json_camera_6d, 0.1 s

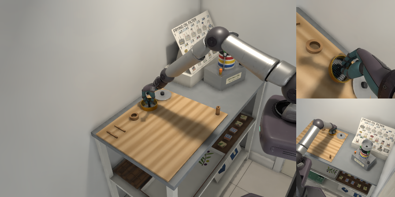R 5 17 1445, 4 79 61, -83 -31 46, 9, tips 15 34 124, 23 58 125, 6 59 125, -10 40 66, -21 39 60. Base. Camera 1769, -8 -81 -59
{"arm": {"position": [0.005, 0.017, 1.445], "rotation": [-0.549, 0.528, -0.648, -0.835, -0.308, 0.456], "gripper": 0.009, "thumb": [0.015, 0.034, 0.124], "index": [0.023, 0.058, 0.125], "middle": [0.006, 0.059, 0.125], "ring": [-0.010, 0.040, 0.066], "little": [-0.021, 0.039, 0.060]}, "base": [0.000, 0.000, 0.000]}

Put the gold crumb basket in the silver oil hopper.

{"arm": {"position": [0.005, 0.017, 1.446], "rotation": [-0.549, 0.528, -0.648, -0.835, -0.308, 0.456], "gripper": 0.007, "thumb": [0.015, 0.034, 0.124], "index": [0.023, 0.055, 0.125], "middle": [0.006, 0.057, 0.125], "ring": [-0.010, 0.040, 0.066], "little": [-0.022, 0.039, 0.060]}, "base": [0.000, 0.000, 0.000]}
